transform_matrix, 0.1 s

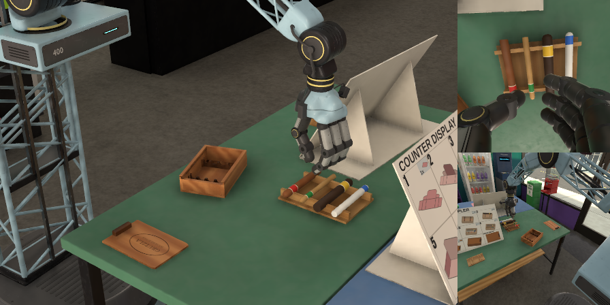R 917 34 121, -1 -1 -100, 97 -22 -1, 25, tips 0 -25 176, 30 23 178, 0 23 178, -30 23 179. Base. Camera 1597 -1250 893, -52 72 -46, 82 57 -4
matrix: 0.224 0.975 -0.011 0.917 0.975 -0.224 -0.009 0.034 -0.011 -0.008 -1.000 0.121; gripper: 0.025; thumb: 0.000 -0.025 0.176; index: 0.030 0.023 0.178; middle: 0.000 0.023 0.178; ring: -0.030 0.023 0.179
base: 0.000 0.000 0.000

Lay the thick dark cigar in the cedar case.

matrix: 0.102 0.995 0.003 0.951 0.995 -0.102 -0.005 0.050 -0.005 0.004 -1.000 0.109; gripper: 0.026; middle: 0.000 0.024 0.178
